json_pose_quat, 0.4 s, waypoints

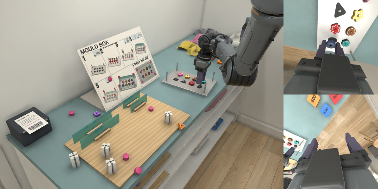R 619 -169 198, 0 0 -100, 0 -100 0, 94. L 489 162 57, 0 1 -100, 72 -70 0, 33. Base. Camera -431 673 655, 81 -18 -57, -21 -98 1
{"right": {"position": [0.619, -0.169, 0.198], "rotation": [0.001, 1.000, 0.000, 0.000], "gripper": 0.094}, "left": {"position": [0.489, 0.162, 0.057], "rotation": [0.003, -0.921, -0.389, -0.002], "gripper": 0.033}, "base": [0.000, 0.000, 0.000]}

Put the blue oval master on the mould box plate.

{"right": {"position": [0.619, -0.169, 0.197], "rotation": [0.000, 1.000, 0.000, 0.000]}, "left": {"position": [0.493, 0.155, 0.049], "rotation": [-0.001, -0.921, -0.389, 0.001], "gripper": 0.000}}
